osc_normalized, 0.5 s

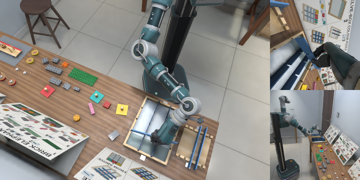R 633 -279 92, -20 -55 -81, 95 -31 -2, 0, tips 15 40 124, 24 54 126, 7 54 125, -10 42 56, -22 41 51. Base. Camera 816 -410 901, -46 7 -89, 9 100 3

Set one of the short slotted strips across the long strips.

[-0.015, -0.050, -0.081, -0.036, -0.039, -0.202, 1.00, 0.007, -0.003, 0.005, 0.000, 0.000, 0.000, 0.000, 0.000, 0.000, 0.000, 0.000, 0.000, 0.000, 0.000, 0.000, 0.000, 0.000, 0.000]
